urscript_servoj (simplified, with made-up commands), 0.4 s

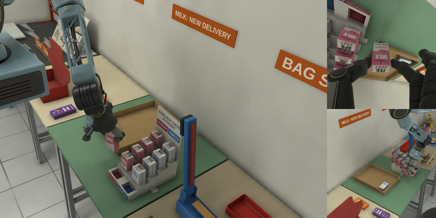R joints -45 86 -30 138 -21 -70 -46, 451 63 167, 39 18 -90, -31 95 5, 41, tips 0 -34 176, 30 95 176, 0 30 178, -30 94 176. Torso joints 895. Camera -39 -698 925, 59 57 -57, 73 -67 8
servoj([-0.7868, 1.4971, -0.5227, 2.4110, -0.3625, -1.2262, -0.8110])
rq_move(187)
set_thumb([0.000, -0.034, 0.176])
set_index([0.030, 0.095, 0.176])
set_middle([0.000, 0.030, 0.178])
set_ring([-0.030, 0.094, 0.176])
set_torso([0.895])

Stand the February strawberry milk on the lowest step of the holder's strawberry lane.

servoj([-0.6964, 1.6228, -0.3825, 2.4857, -0.0451, -1.4203, -0.7851])
rq_move(212)
set_thumb([0.000, -0.026, 0.174])
set_index([0.030, 0.096, 0.175])
set_middle([0.000, 0.017, 0.175])
